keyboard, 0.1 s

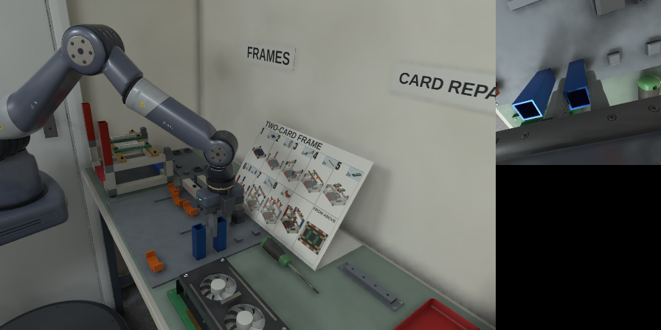R -48 485 670, 0 100 0, 81 0 58, 25. Base. Camera 547, 2 41 91, 100 -5 0

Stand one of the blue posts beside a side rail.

> r3 x25
